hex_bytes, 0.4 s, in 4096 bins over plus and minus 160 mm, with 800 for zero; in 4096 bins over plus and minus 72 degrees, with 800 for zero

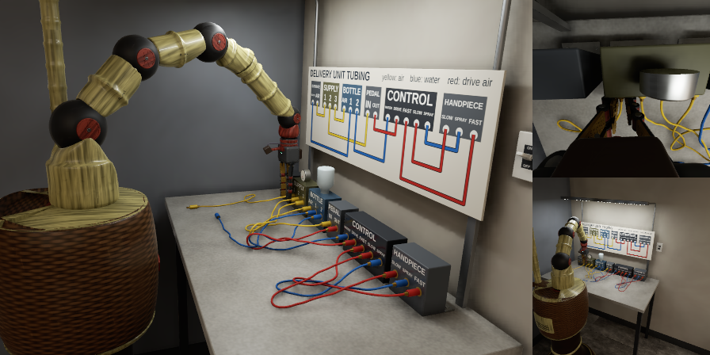R 87 452 1489, 1 100 1, 32 0 -95, 13. Base. Camera 516, 0 26 97, 100 -2 0

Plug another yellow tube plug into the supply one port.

7F9800802800800800D11800800800
